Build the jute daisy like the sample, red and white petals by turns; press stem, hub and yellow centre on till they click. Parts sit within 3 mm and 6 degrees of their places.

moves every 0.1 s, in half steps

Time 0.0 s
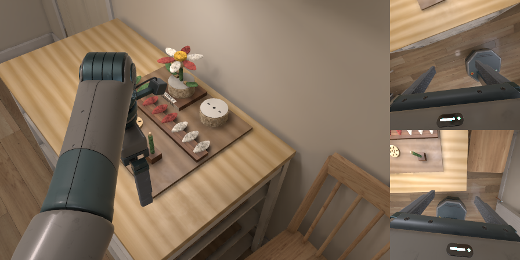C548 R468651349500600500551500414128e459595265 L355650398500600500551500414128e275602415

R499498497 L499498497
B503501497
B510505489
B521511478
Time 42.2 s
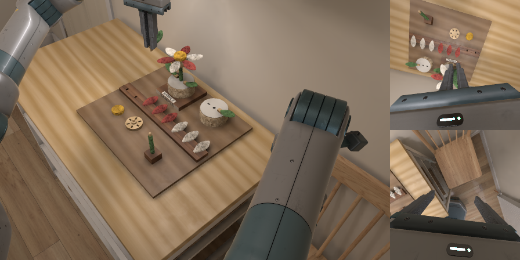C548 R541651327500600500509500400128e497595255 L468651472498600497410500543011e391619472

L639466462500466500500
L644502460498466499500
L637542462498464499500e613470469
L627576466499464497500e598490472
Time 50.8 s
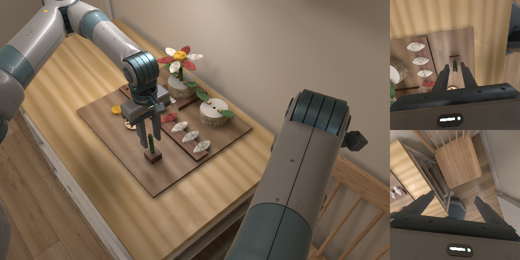C548 R541651327500600500509500400128e497594255 L467696411499600500425499434036e407622470

hold
L498502499501500498464
hold
hold
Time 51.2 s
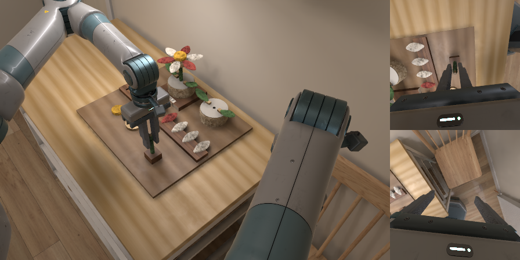C548 R541651327500600500509500400128e497594255 L467697411500600500425500434013e406622470

L497498497500500500500
L497496497
L499484497
L499468497
L499442497
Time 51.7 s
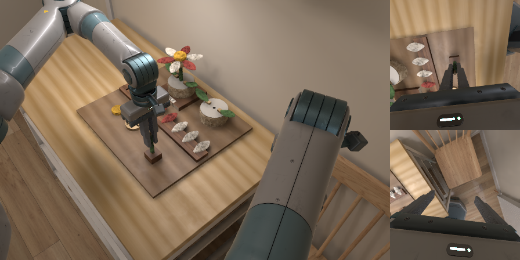C548 R541651327500600500509500400128e497595255 L467695411500600500425500434012e406622470

L502424501
L519420517
L543430537
L572446560
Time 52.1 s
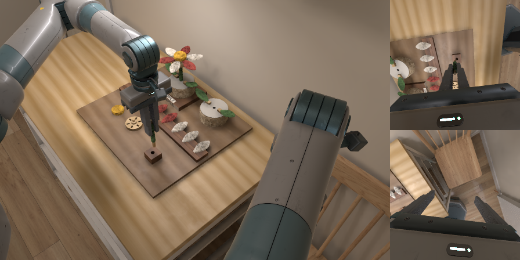C548 R541651327500600500509500400128e497595255 L470684414500600500425500434012e406619470

L593458580
L608468590e545478486
L614474597
L615482598
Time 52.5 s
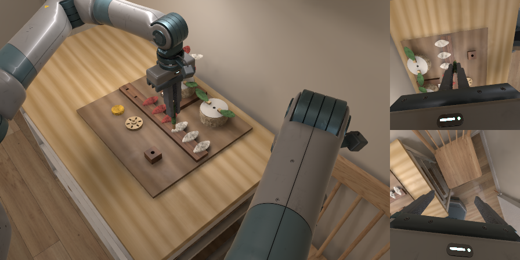C548 R541651327500600500509500400128e497595255 L487678427499600499425498434012e412616468

L616488600
L616496600
L615504598
L602514588
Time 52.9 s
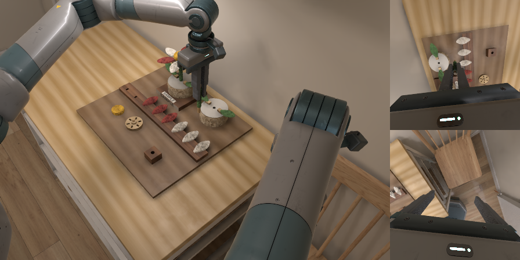C548 R541651327500600500509500400128e496595255 L506677444499600499425498434012e423615464

L585524572
L557528550e553502477
L533528529
L514518512
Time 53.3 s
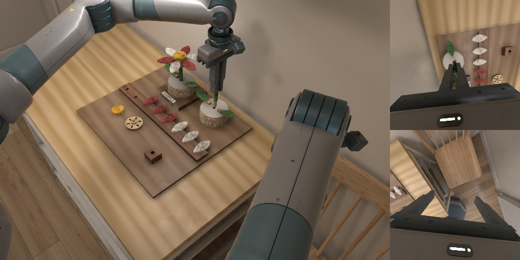C548 R541651327500600500509500400128e497594254 L517681454499600499425499434012e432615460

hold
hold
hold
hold
hold
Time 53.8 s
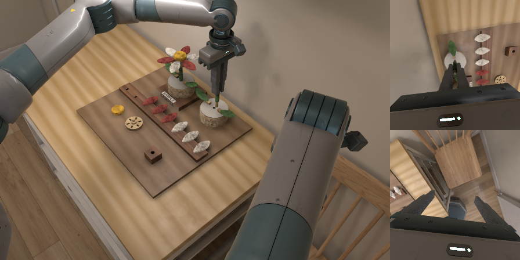C548 R541651327500600500509500400128e497594254 L518683454500600500425500434012e433615460

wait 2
L491500505
L487504510
L486508514
L490510509
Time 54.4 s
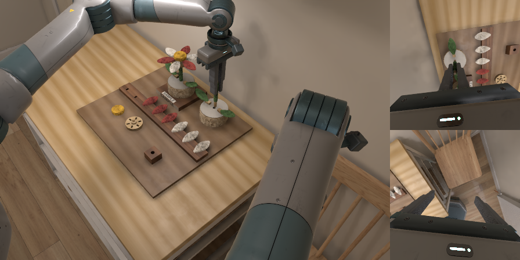C548 R541651327500600500509500400128e497594254 L517684456500600500425500434012e431616461

L494512504
L496512500
L496512498
L496512498
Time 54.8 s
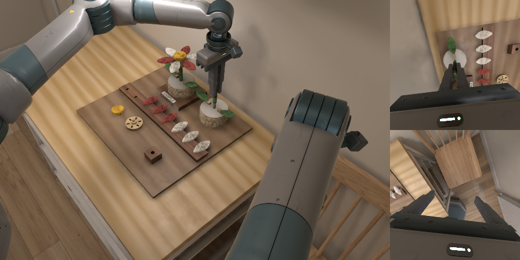C548 R541651327500600500509500400128e497594254 L516686456500600500425500434012e431617461

hold
hold
L499500497
hold
hold
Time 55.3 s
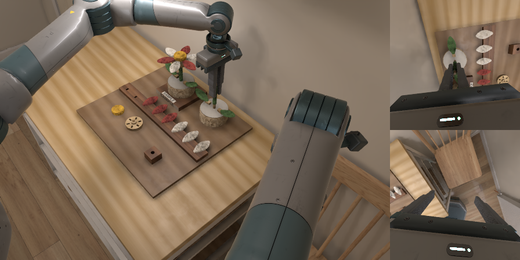C548 R541651327500600500509500400128e497594254 L516687456500600500425500434012e431618461

hold
L497498497
L497504497
L496508498
L498512499
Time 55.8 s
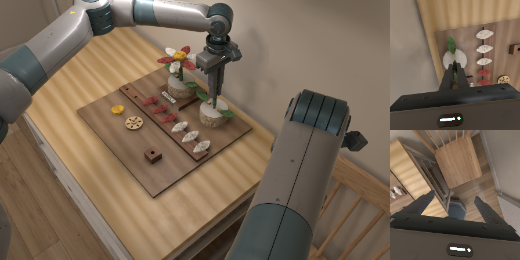C548 R541651327500600500509500400128e497594254 L516688456500600500425500434012e431618462

L498512499
L499512497
L499512497
L497512497
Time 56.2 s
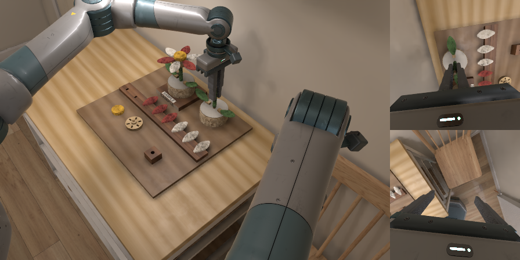C548 R541651327500600500509500400128e497594254 L516691456500600500425500434012e431619462

L497512497
L497512497
L499514497
L498518499
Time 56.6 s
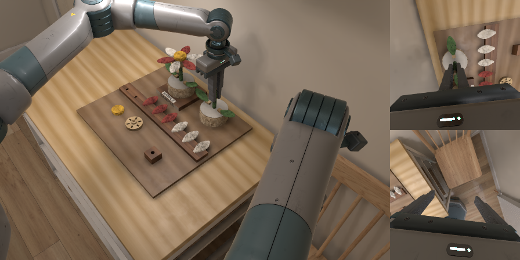C548 R541651327500600500509500400128e497594254 L516692456500600500425500434012e431620462

L498522499
L498526499
L498532499
L498534499
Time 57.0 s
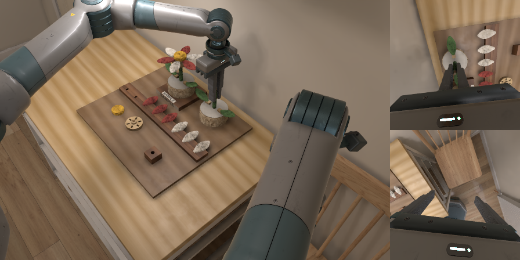C548 R540651326500600500509500400128e497595255 L516692456500600500425500434012e431620461

L500500500
hold
hold
hold
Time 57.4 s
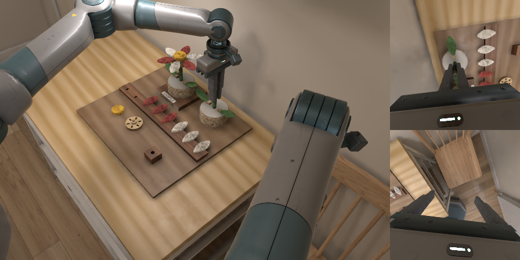C548 R541651327500600500509500400128e497595255 L516692456500600499425499434012e431620461

hold
hold
L497496497
L497494497
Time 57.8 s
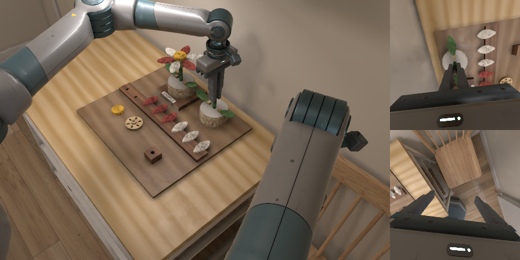C548 R541651327500600500509500400128e497594255 L516692456500600500425500434012e431620462

hold
hold
hold
L499494497500502500522
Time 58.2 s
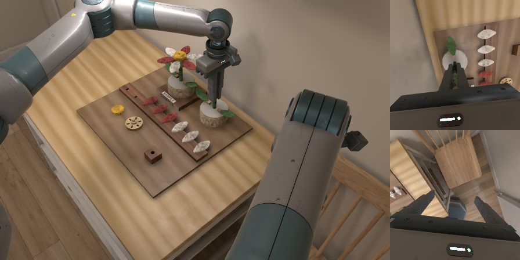C548 R541651327500600500509500400128e497594254 L516692456500600500425500434013e430620462

hold
hold
hold
L496488498
L496468498
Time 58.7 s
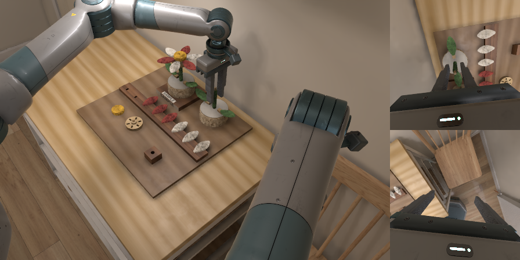C548 R541651327500600500509500400128e497594254 L516692456500600500424500435034e431620462

L496438498
L499406497
L484398496500504500500e499466497
L458414491500512500500e475472509
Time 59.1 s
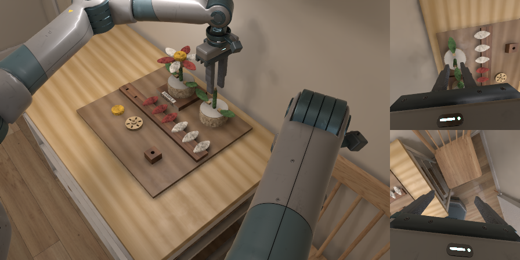C548 R541651327500600500509500400128e497594254 L516679456500600500424500435034e430616462

L421450487502528501500e442488524
L388484484502546501500e409506536
L368510480499560502540
L358526476499568502540
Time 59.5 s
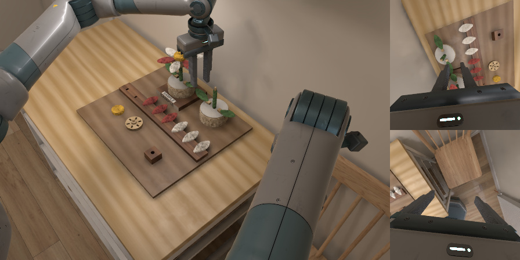C548 R541651327500600500509500400128e497594254 L501674454500600501412501452043e417615467

L357538475497570501535
L357546475499572502500
L358552476499572502500
L360558477499572502500
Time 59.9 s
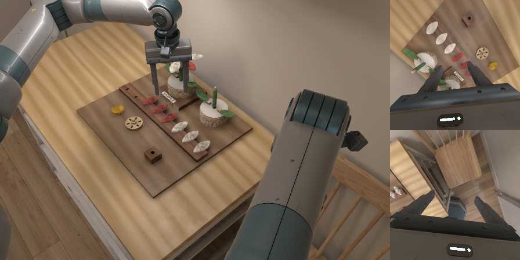C548 R541651327500600500509500400128e497594254 L478681451500600501400500490078e396623472

L365564476497572501500
L368570478497572501500
L383574480499570502500
L403574484499564502500
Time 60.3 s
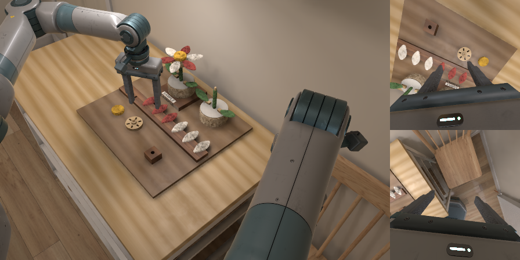C548 R541651327500600500509500400128e497594254 L457693448500600500405500530078e375629472

L432564487500554500500e439520490
L458552491500540500500e464516494
L479532493500526500500
L491518496
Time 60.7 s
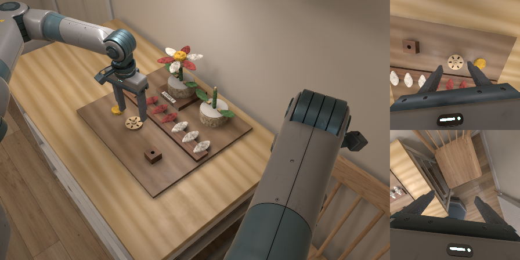C548 R541651327500600500509500400128e497594255 L448702446500600500416500554078e367632471

hold
hold
hold
hold
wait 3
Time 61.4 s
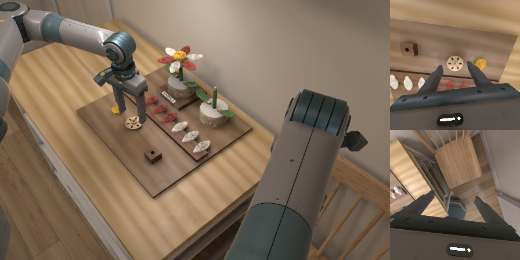C548 R541651327500600500509500400128e497594255 L448703446500600500417500556078e367632471

L498518499
L496538500
L496550500
L496548498
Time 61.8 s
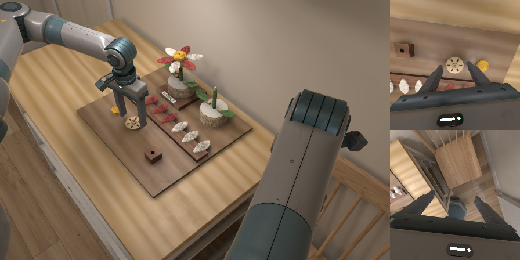C548 R541651327500600500509500400128e497594255 L448709447500600500417500556078e367632471

L498534499
L499520497
hold
hold
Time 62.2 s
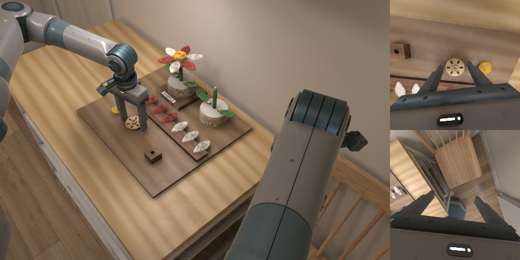C548 R541651327500600500509500400128e497594255 L448713447500600500417500556078e368632471

hold
L498498499498500499462
hold
hold
hold
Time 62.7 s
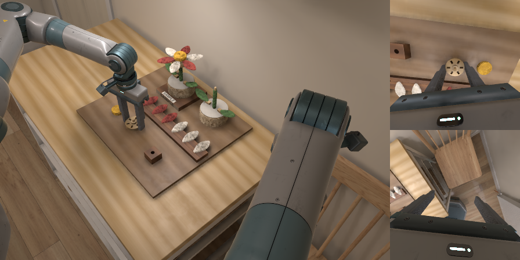C548 R541651327500600500509500400128e497594255 L448713447500600499417500556057e367632471

L499496497
L499482497
L501466498
L518446499
L539434501
